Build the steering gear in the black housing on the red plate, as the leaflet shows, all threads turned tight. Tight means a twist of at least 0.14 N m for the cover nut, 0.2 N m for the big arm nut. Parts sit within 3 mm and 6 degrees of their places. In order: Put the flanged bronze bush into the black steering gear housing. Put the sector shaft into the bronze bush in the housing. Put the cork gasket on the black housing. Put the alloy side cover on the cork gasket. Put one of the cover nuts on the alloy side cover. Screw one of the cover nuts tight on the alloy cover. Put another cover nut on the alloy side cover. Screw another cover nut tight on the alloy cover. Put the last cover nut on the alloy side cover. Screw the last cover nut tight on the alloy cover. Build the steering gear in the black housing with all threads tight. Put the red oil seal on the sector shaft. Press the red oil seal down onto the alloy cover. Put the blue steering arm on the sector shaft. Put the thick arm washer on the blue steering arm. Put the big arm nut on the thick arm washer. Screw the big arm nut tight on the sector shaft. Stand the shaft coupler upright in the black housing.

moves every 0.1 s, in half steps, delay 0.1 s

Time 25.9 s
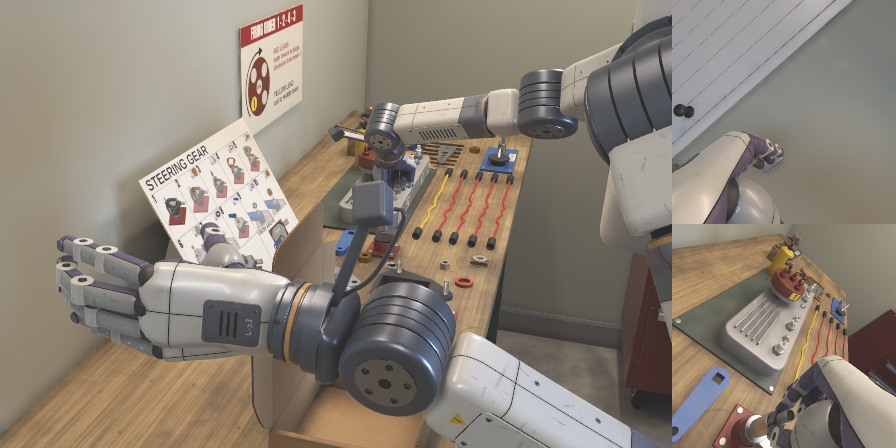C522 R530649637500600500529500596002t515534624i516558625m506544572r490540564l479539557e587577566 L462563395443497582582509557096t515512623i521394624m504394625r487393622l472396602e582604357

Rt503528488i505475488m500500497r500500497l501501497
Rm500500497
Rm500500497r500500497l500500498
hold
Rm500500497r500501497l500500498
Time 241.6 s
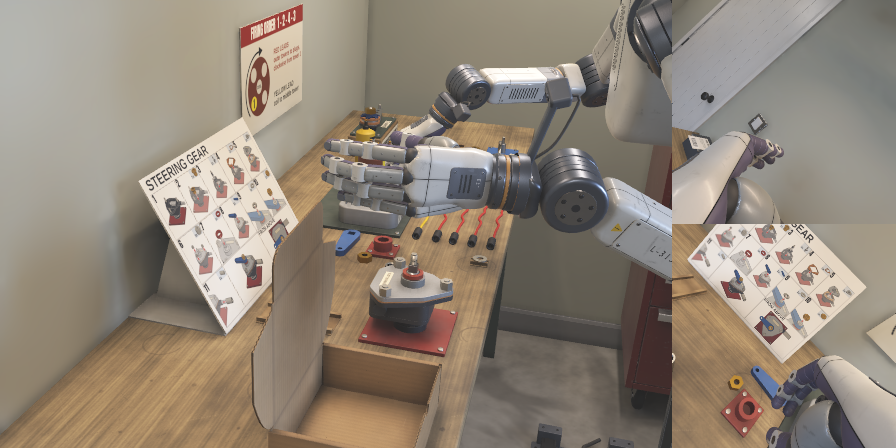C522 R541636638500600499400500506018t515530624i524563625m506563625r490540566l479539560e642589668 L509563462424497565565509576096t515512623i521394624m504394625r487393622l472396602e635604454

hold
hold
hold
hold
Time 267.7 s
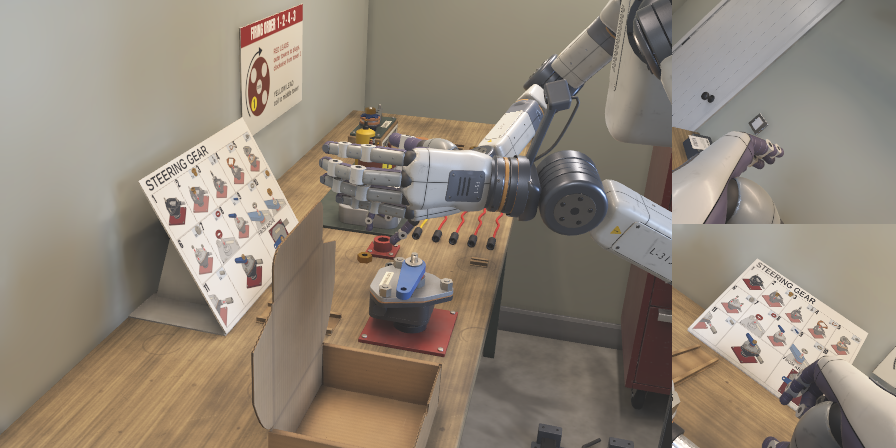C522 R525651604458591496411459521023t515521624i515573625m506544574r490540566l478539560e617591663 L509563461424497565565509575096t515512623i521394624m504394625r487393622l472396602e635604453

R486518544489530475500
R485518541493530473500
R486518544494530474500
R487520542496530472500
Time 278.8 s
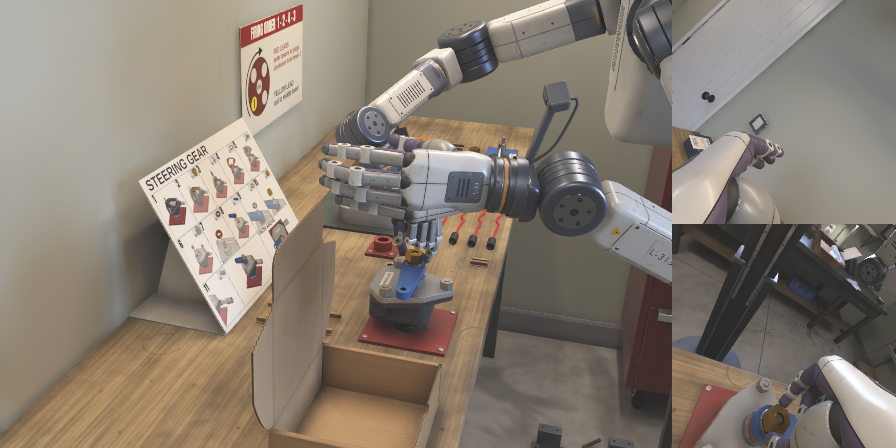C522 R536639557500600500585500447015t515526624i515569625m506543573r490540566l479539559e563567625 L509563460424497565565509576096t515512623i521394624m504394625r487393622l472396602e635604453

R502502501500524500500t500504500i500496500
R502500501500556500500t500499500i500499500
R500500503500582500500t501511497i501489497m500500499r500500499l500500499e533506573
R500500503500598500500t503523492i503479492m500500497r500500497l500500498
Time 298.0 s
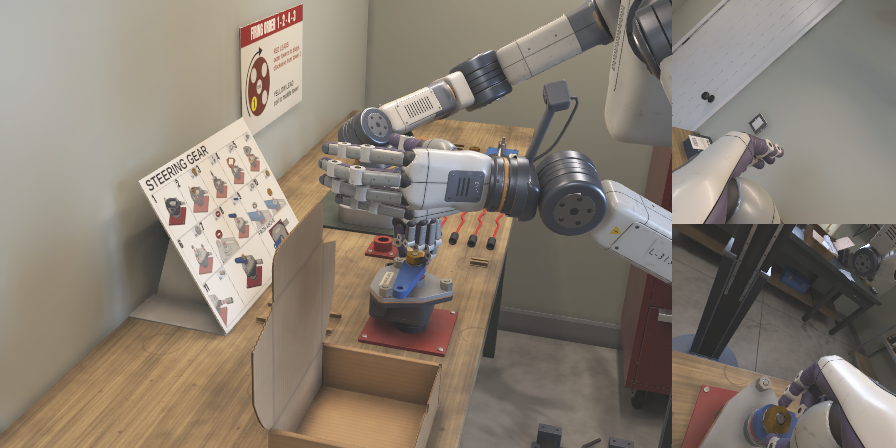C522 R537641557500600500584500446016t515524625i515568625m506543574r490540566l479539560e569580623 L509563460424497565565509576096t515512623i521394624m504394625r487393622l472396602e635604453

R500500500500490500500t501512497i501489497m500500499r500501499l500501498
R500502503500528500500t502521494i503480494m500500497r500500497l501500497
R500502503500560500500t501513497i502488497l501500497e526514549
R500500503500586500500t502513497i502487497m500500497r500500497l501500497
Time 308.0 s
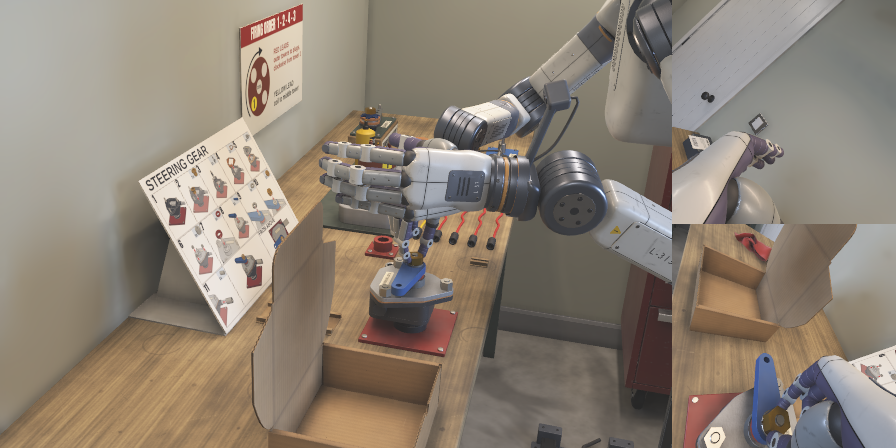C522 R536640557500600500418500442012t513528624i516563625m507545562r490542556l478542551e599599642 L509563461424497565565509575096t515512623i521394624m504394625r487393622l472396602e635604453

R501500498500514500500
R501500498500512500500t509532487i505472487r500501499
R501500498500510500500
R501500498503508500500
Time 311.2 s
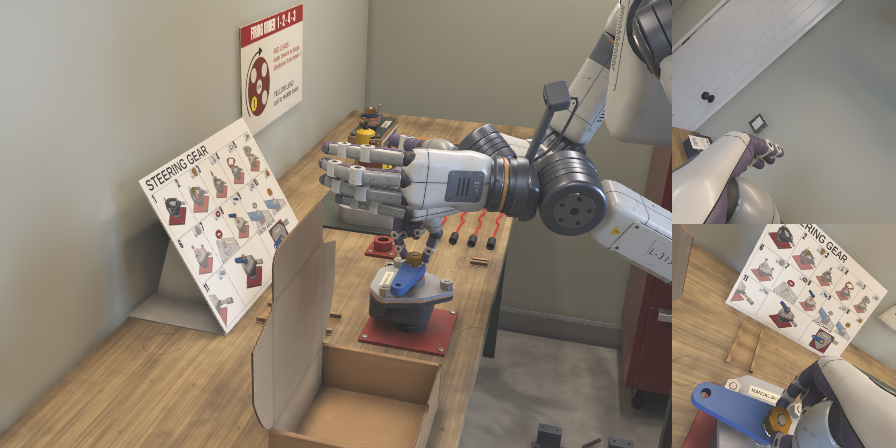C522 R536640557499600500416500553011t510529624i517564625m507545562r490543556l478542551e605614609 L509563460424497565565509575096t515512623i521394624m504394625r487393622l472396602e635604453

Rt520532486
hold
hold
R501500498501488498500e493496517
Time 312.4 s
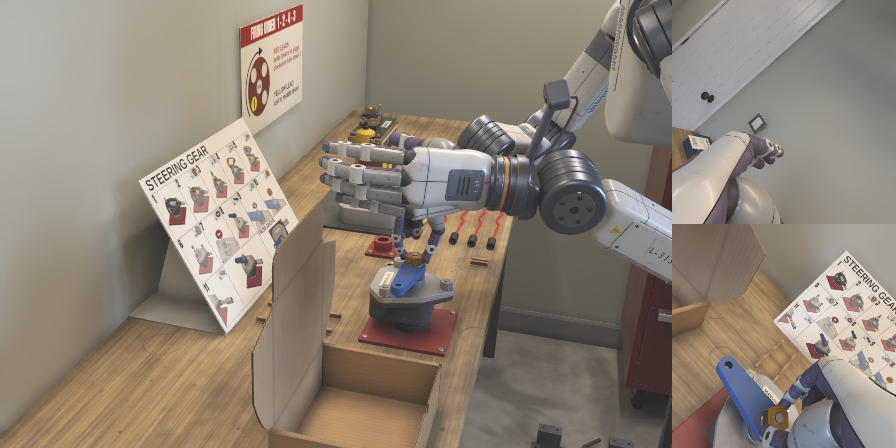C522 R536641558500600500400500501010t526530624i515564625m507545562r490543556l478542551e604609627 L509563461424497565565509575096t515512623i521394624m504394625r487393622l472396602e635604453

R500498493500492500500t500528489
hold
Rt498528489
hold
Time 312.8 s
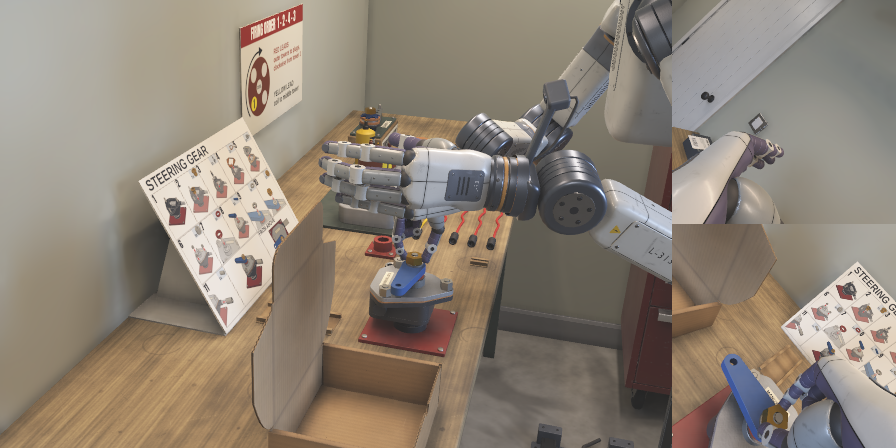C522 R536641558500600501400500497010t525530624i515564625m507545562r490543556l478542551e604608629 L509563461424497565565509575096t515512623i521394624m504394625r487393622l472396602e635604453

Rt497528489i506471488
hold
R500500493498498499500
R500500493498494499500t496528489i506470487
R500500493500490500500
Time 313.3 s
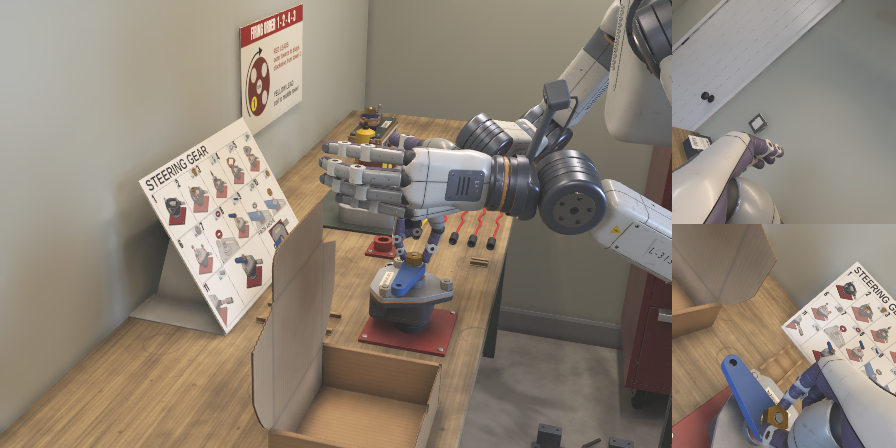C522 R536641558501600500400501496010t524530624i515564625m507545562r490543556l478542551e604608629 L509563461424497565565509575096t515512623i521394624m504394625r487393622l472396602e635604453

R502500494500490500500
R502500494500492500500t495528489
R501500496
R501500496498498499500
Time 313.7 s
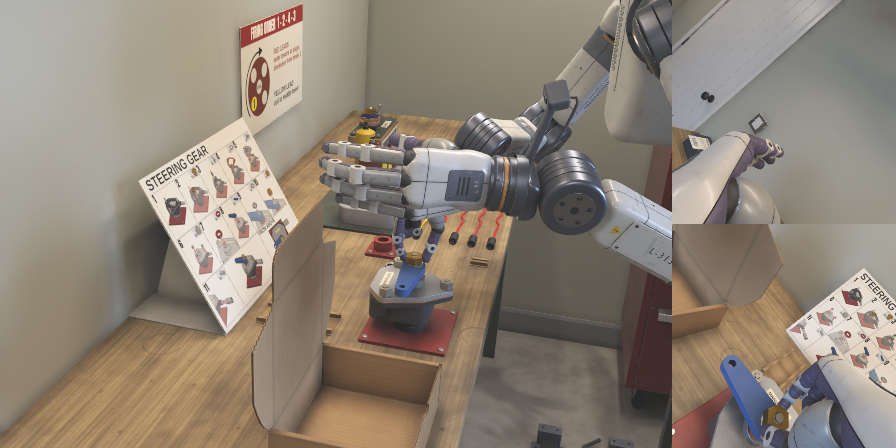C522 R536640558500600501400500490010t523530624i515564625m507545562r490543556l478542551e603608630 L509563461424497565565509575096t515512623i521394624m504394625r487393622l472396602e635604453

Rt495528489
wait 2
Rt497515496i503484495
Rt501500500i500499500
Rt500498500i500502500
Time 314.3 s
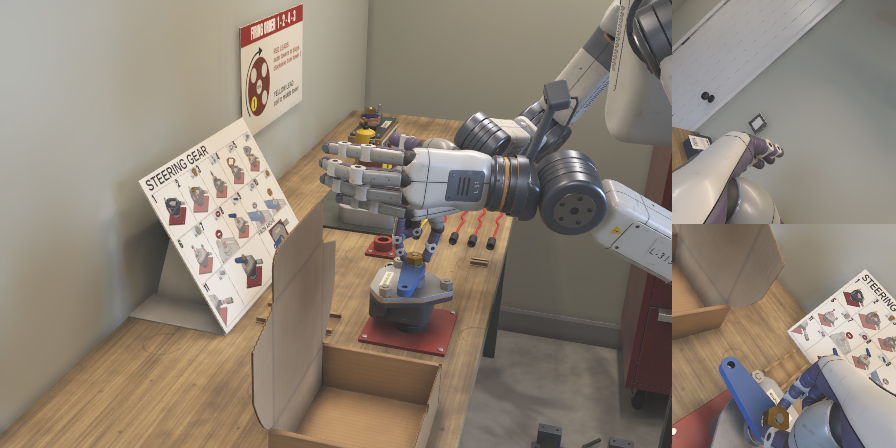C522 R536640557501600500401501490012t522528625i515565626m507545562r490543556l478542551e603608630 L509563461424497565565509575096t515512623i521394624m504394625r487393622l472396602e635604453

Rt500496500i500504500
Rt498492500i500508500m500500502r500499502l500499501
Rt495493500i500508500m500499506r500496503l500498505
Rt495496500i500504500r500498506l500499504
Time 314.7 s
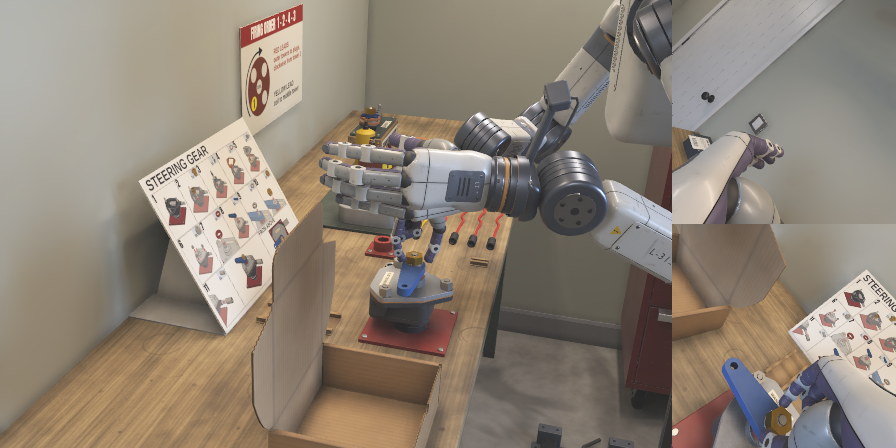C522 R536640557501600500401501490022t520522625i515573626m507545565r490541557l478540552e603608630 L509563460424497565565509575096t515512623i521394624m504394625r487393622l472396602e635604453

Rt495499500m499500506r500499504l501498504
R499490502m499500506r500500503l501499504
R499476502i500499500m500499505r500501504l501499504
R497472515496498502500t499499500i500501500m500500502l500501503
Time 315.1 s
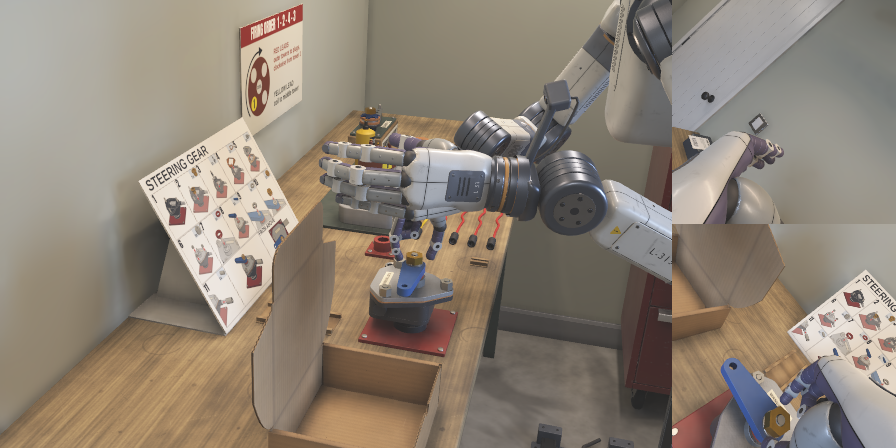C522 R536638557501600500401501490024t516520625i515574626m506544572r490540562l479539558e603607630 L509563461424497565565509575096t515512623i521394624m504394625r487393622l472396602e635604453

R494486535491496506500m500500502r500500502l500500502
R491502557485492511500r500500502l500500501
R490514569479488519500e561478589
R490520575478486524500r500500501
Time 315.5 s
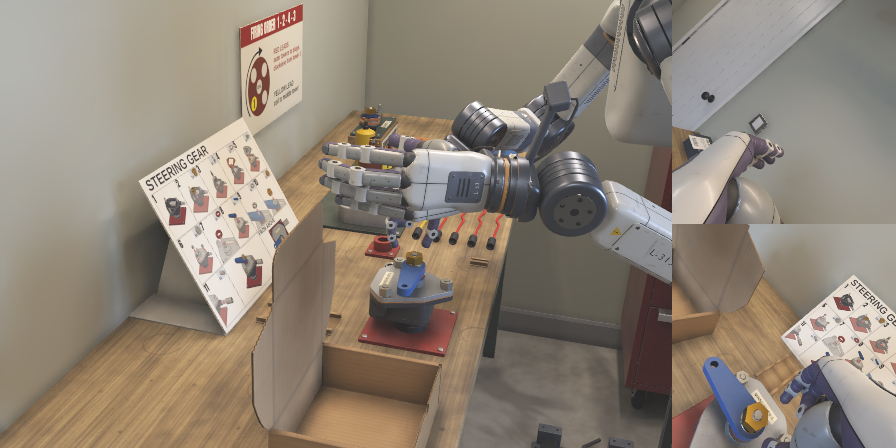C522 R534638566493599490401492485025t515520625i515575626m506544574r490541566l479539559e610605642 L509563460424497565565509575096t515512623i521394624m504394625r487393622l472396602e635604453

R490524575483484527500
R490528572486482522500
R486534577489480512500
R484534573486480499500
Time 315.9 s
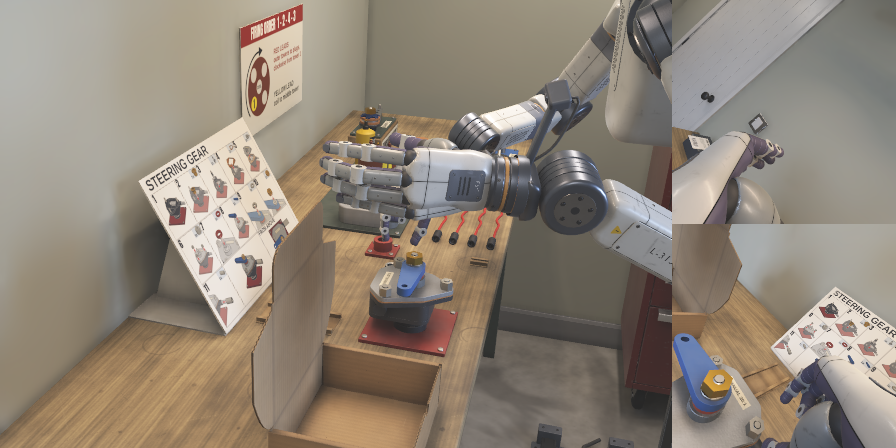C522 R532643581482596478406477474025t515520625i515575626m506544574r490541566l479539560e621597658 L509563460424497565565509575096t515512623i521394624m504394625r487393622l472396602e635604453

R485528561483482490500
R488522548482486484500
R490516535481488482500e442420542
R492514524480488480500
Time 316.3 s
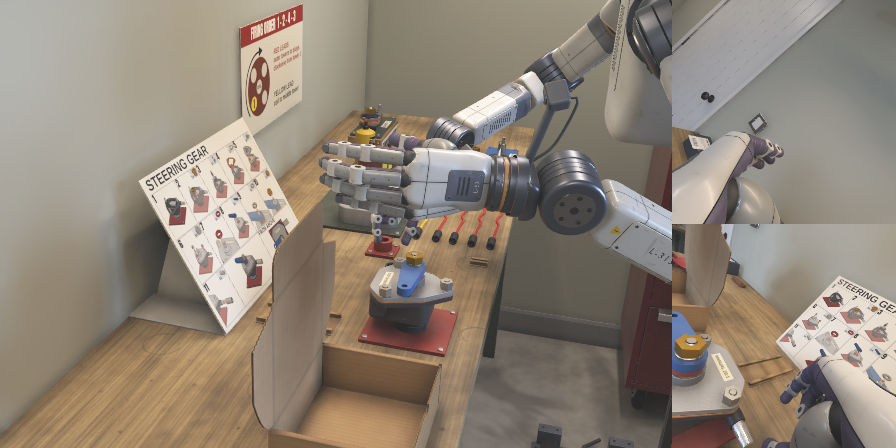C522 R529648591494594465408481466025t515520625i515575626m506544574r490541566l479539560e614583668 L509563461424497565565509575096t515512623i521394624m504394625r487393622l472396602e635604453

R494512523481492482500e435422522
R493510520485494484500e454450509
R494508515488496486500e476480500
R495508514487494488500e497510493
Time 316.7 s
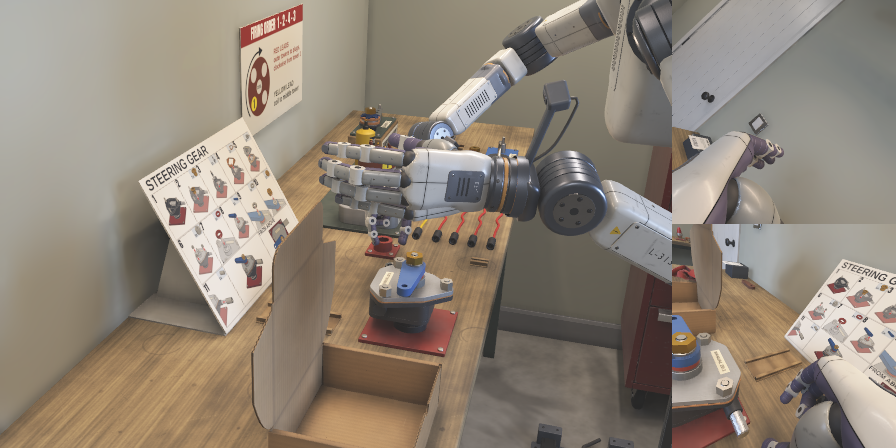C522 R528650595506589455408488464025t515520625i515575626m506544574r490541566l479539560e604572671 L509563461424497565565509575096t515512623i521394624m504394625r487393622l472396602e635604453

R497512515483494485500e513538485
R496516519477490481500
R494518523472488477500
R491520523469490478500
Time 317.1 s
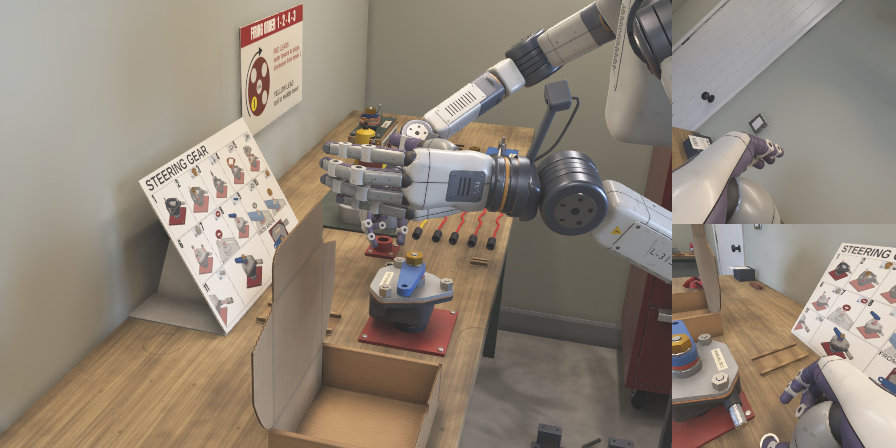C522 R528653599520580444409494459025t515520625i515575626m506544574r490541566l479539560e606581666 L509563461424497565565509575096t515512623i521394624m504394625r487393622l472396602e635604453

R491522523469490478500
R492526521469492478500
R493528520474492481500
R497532518481494486500
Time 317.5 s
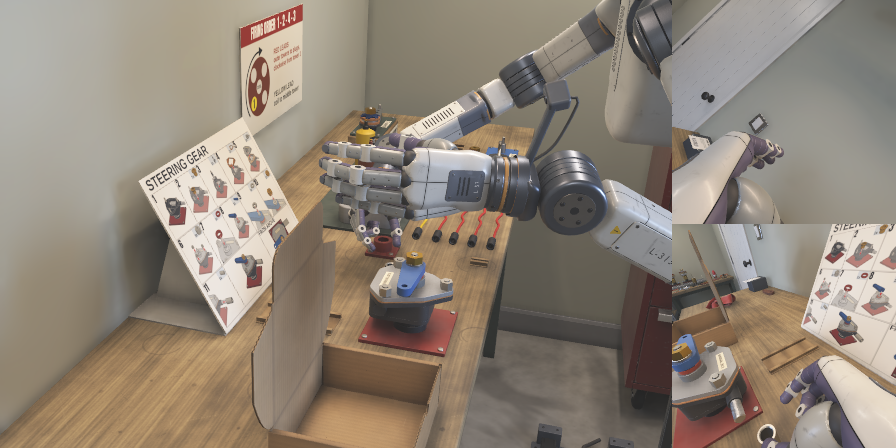C522 R526657603535563430411499454025t515520625i515575626m506544574r490541566l479539560e600589656 L509563461424497565565509575096t515512623i521394624m504394625r487393622l472396602e635604453

R498528513487496491500
hold
hold
R500500500
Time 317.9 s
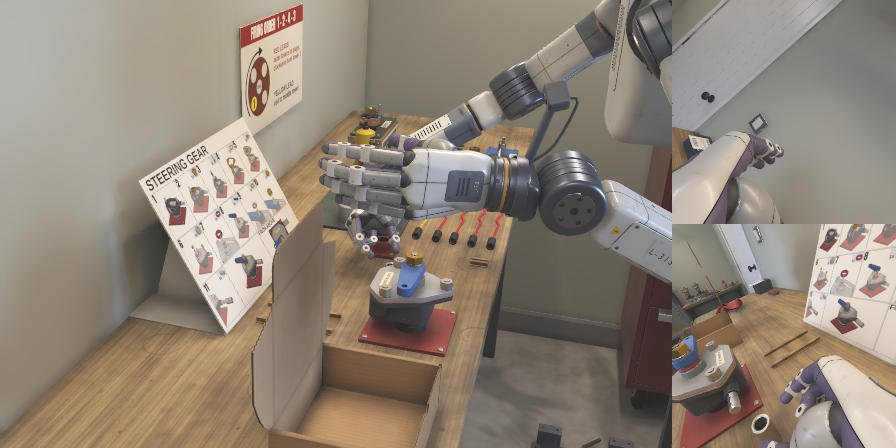C522 R526661604539557427412500453025t515520625i515575626m506544574r490541566l479539560e596591650 L509563460424497565565509575096t515512623i521394624m504394625r487393622l472396602e635604453

hold
R500502500
R503512492
R510526483
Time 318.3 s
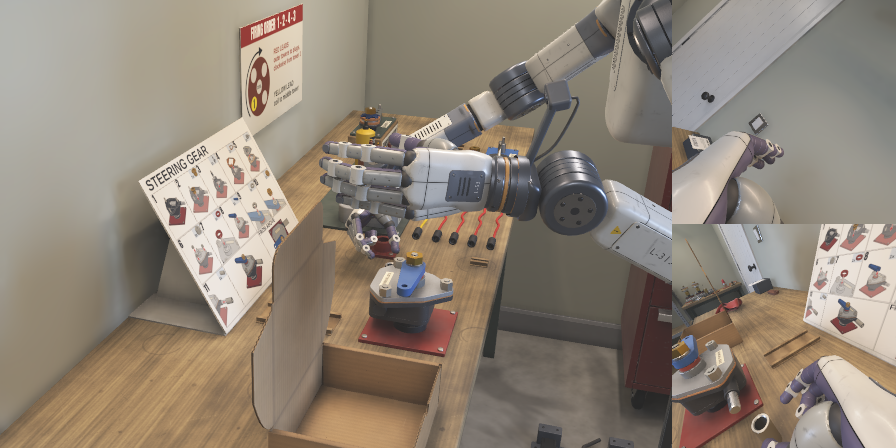C522 R526661604539557427412500453025t515520625i515575626m506544574r490541566l479539560e596592649 L509563461424497565565509575096t515512623i521394624m504394625r487393622l472396602e635604453

R514536478
R514534478
R512528477
R512522479
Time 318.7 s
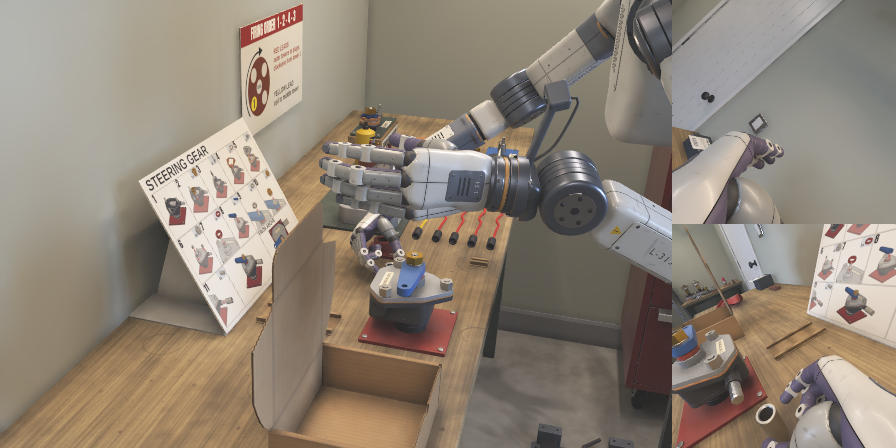C522 R529668599539557427412500453025t515520625i515575626m506544574r490541566l479539560e596595645 L509563460424497565565509575096t515512623i521394624m504394625r487393622l472396602e635604453

R507512487
hold
hold
R500500500t500505500i500494500
hold
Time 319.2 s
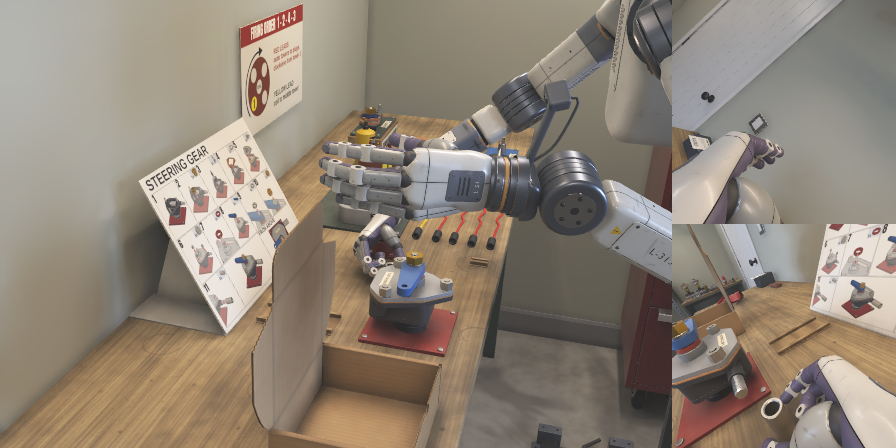C522 R530670597539557428412500453025t515520625i515575626m506544574r490541566l479539560e597596645 L509563461424497565565509575096t515512623i521394624m504394625r487393622l472396602e635604453

Rt500505500i500494500
Rt500505500i500493500
Rt500504500i500493500
Rt500504500i500493500
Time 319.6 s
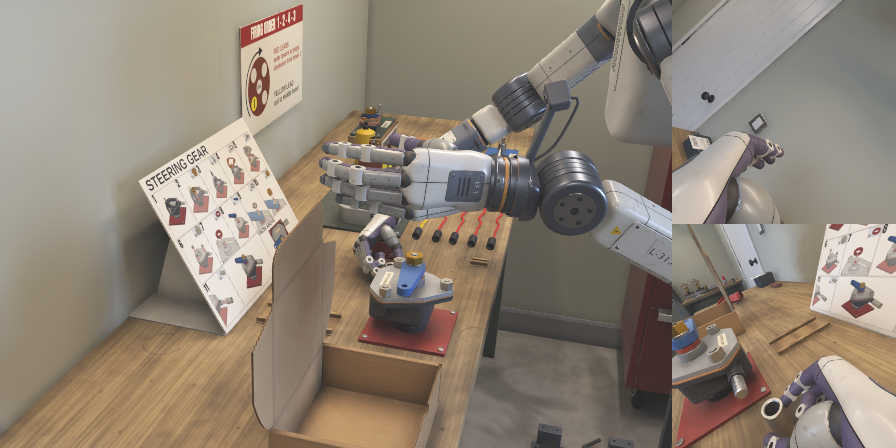C522 R530670597539557428412500453014t515526625i515567626m506544574r490541566l479539560e597596645 L509563461424497565565509575096t515512623i521394624m504394625r487393622l472396602e635604453

Rt500505500i500498500
Rt500504499i501494498
Rt501514496i503485495m500500498r500500498l500500498
Rt502522492i504476491m500500497r500500497l501500497
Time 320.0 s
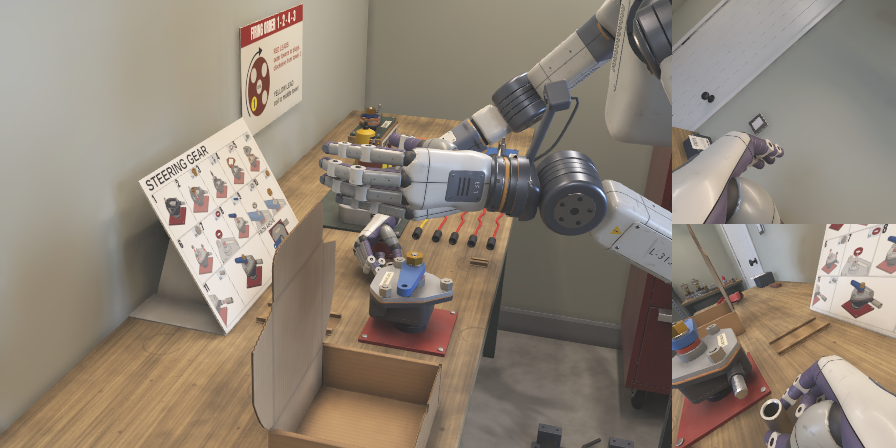C522 R530670597539557428412500453011t515528625i515564626m506544574r490541566l479539559e597596645 L509563461424497565565509575096t515512623i521394624m504394625r487393622l472396602e635604453

Rt502526491i504475490
Rt502526491i504474490m500500497r500500497l501501497
Rm500500497r500500497
Rm500500497l500500498
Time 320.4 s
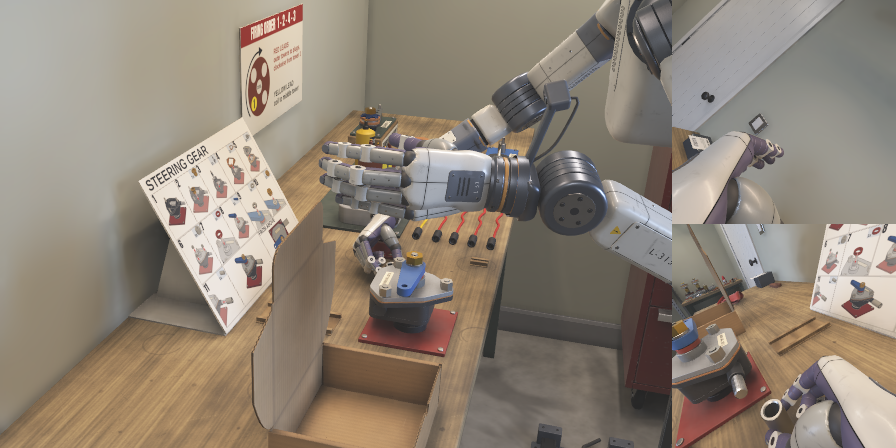C522 R530670597539557428412500453009t515529624i515562625m506544571r490541562l479539556e597596645 L509563461424497565565509575096t515512623i521394624m504394625r487393622l472396602e635604453

Rt503526490m500500497r500500497l500500498
hold
R500492500502500501500m500500497r499501497l500501498
R500478500500500503500e511488525
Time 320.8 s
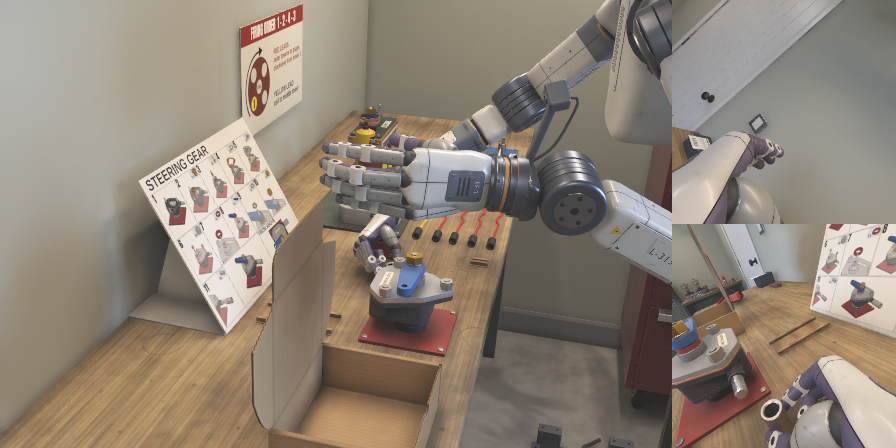C522 R530669597539557428412500453009t515529624i515562626m506544567r490541559l479540553e597596645 L509563461424497565565509575096t515512623i521394624m504394625r487393622l472396602e635604453

R500470500499498509500m500500497r500501498l500501498e513486529
R502472501498494520500
R503480500496488529500t503525491m500500497r500501499l500501499
R503486500495486534500
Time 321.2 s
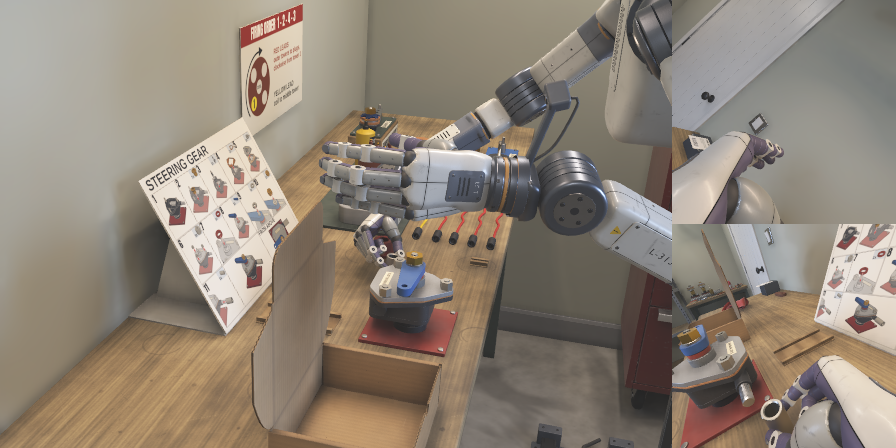C522 R530664597534561428415488449009t515529624i515562626m506544564r490542557l478541551e600595650 L509563461424497565565509575096t515512623i521394624m504394625r487393622l472396602e635604453

R503488500496486536500
R503488500496484536500
R503488500497484538500
R503488500499484536500
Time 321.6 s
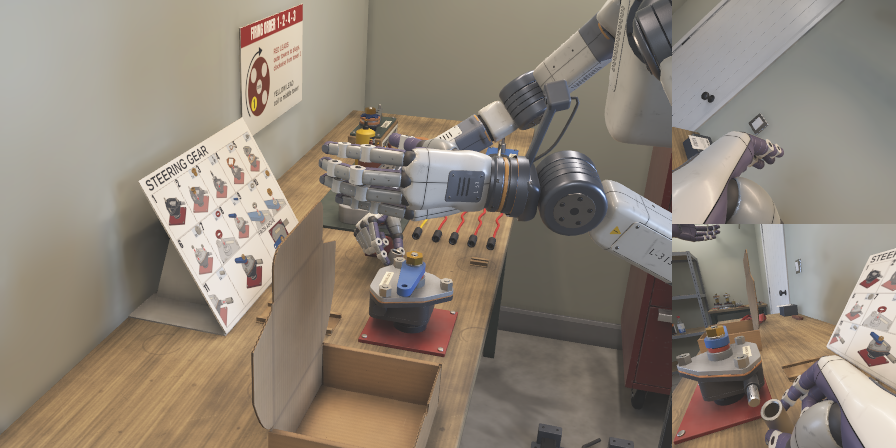C522 R530662597525567430427466441009t515529624i515562626m506544563r490542556l478541551e602596649 L509563461424497565565509575096t515512623i521394624m504394625r487393622l472396602e635604453

R504490501499482536500
R504490501499482536500
R503490500500482537500
R503490500501482536500e496496502
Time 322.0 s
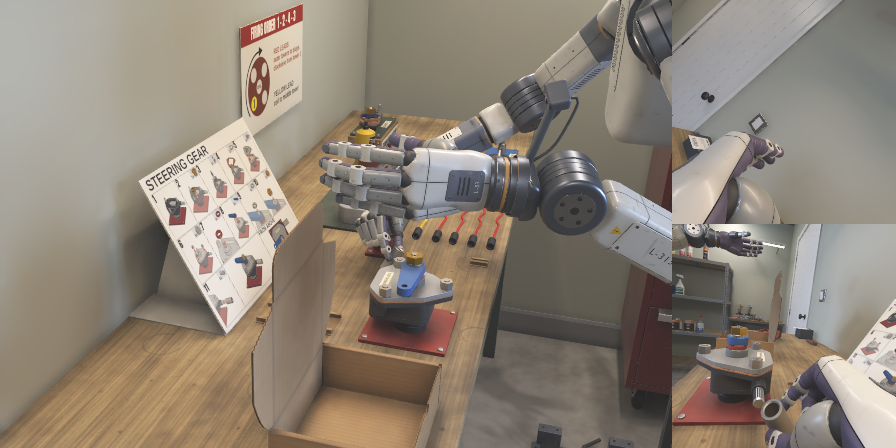C522 R531660598515572432446449433009t515529624i516562626m506544563r490542556l478541551e602597648 L509563461424497565565509575096t515512623i521394624m504394625r487393622l472396602e635604453

R504490501501482536500e496494502
R506490502503482537500
R506490502504482535500
R504490501504480535500
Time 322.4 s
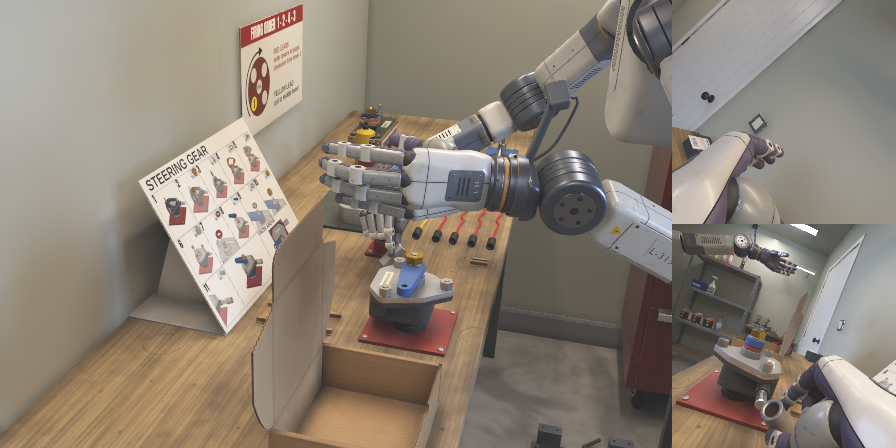C522 R531658598505576435469439427009t515529624i516562626m506544563r490542556l478541551e602597648 L509563461424497565565509575096t515512623i521394624m504394625r487393622l472396602e635604453

R504490501504480535500
R504490501505480534500
R506492502507480535500
R506490502507480535500
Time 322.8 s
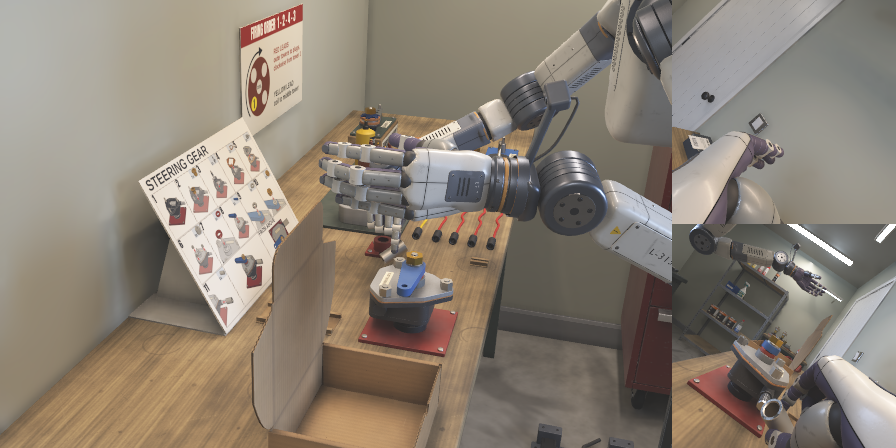C522 R532657598495578438496438422009t516529624i516562626m506544563r490542556l478541551e602596649 L509563461424497565565509575096t515512623i521394624m504394625r487393622l472396602e635604453

R507490500508480533500
R507492500508480533500e504490515
R506492502510480534500e504488518
R508492503511480533500
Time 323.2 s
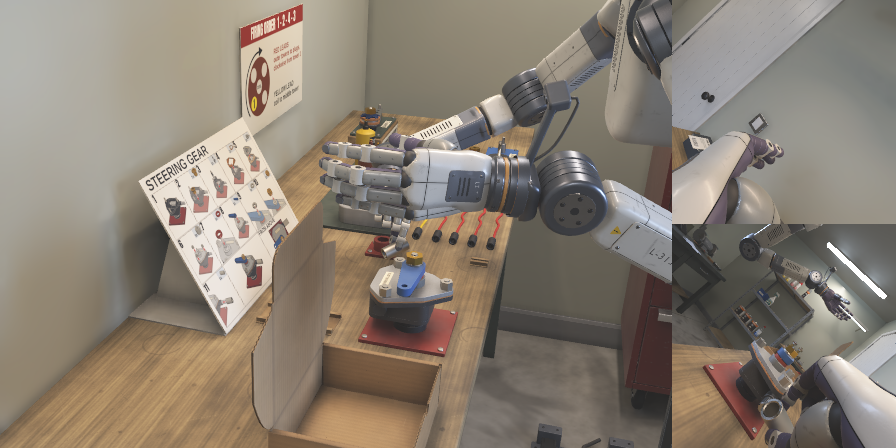C522 R533655599484579441522444420009t516529624i516562626m506544563r490542556l478541551e603594652 L509563461424497565565509575096t515512623i521394624m504394625r487393622l472396602e635604453

R509494501511480533500
R510496503511480533500
R510496503513480534500
R510496503514480532500
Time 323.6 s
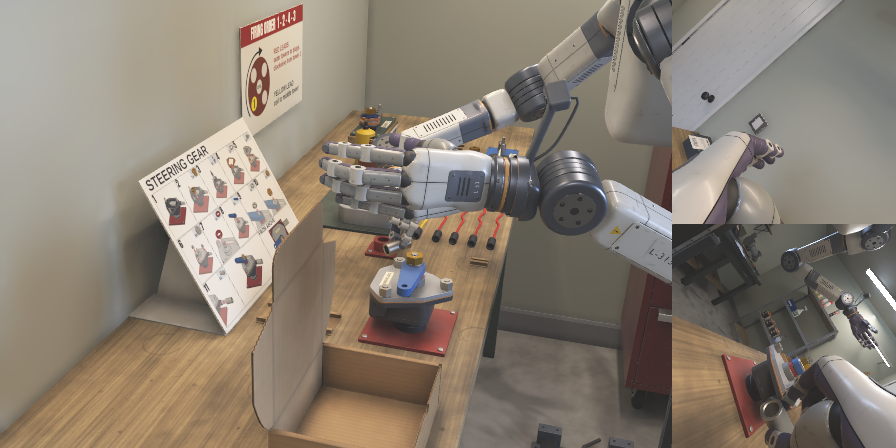C522 R534654599473579444545459420009t516529624i516562626m506544563r490542556l478541551e606593655 L509563461424497565565509575096t515512623i521394624m504394625r487393622l472396602e635604453

R510498503515480531500
R510500503517480532500
R510502503517480532500e513486519
R509504501517480532500
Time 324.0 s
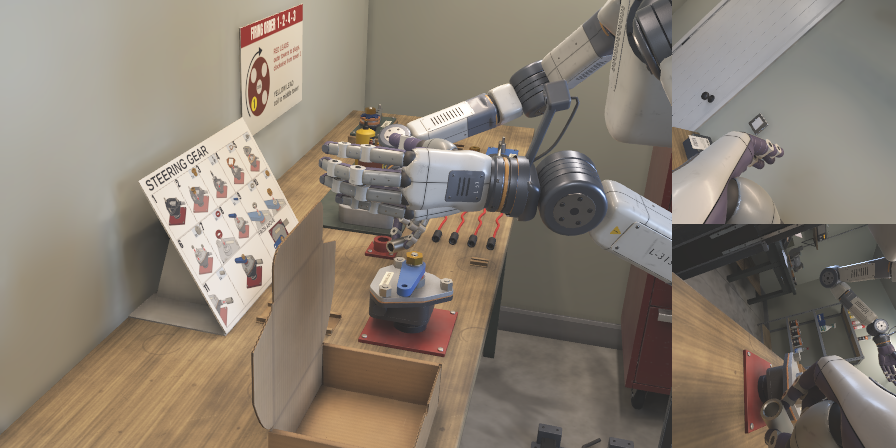C522 R536654600463577449563480425009t516529624i516562626m506544563r490542556l478541551e609591659 L509563461424497565565509575096t515512623i521394624m504394625r487393622l472396602e635604453

R509504501518480530500
R509506501518480530500
R509506501518482530500
R509508501520482530500
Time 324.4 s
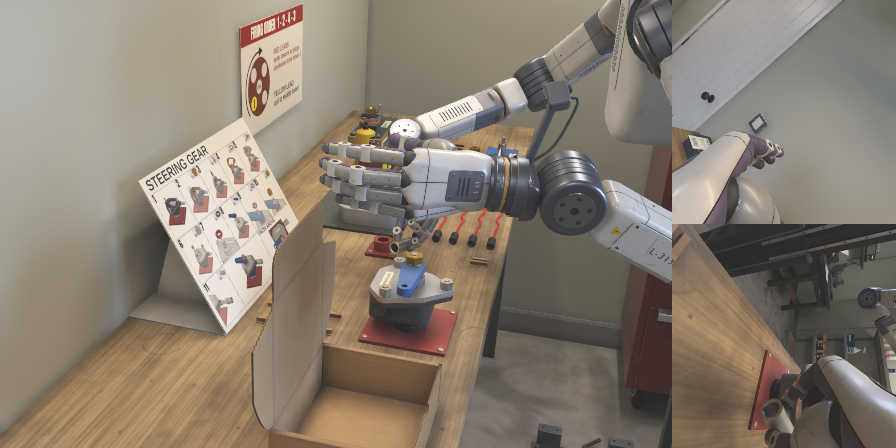C522 R537655600453574452574504433009t516529624i516562626m506544563r490542556l478541551e611590662 L509563461424497565565509575096t515512623i521394624m504394625r487393622l472396602e635604453

R508508499520482530500
R506508499520482530500
R506508499522482528500
R506508499524484528500
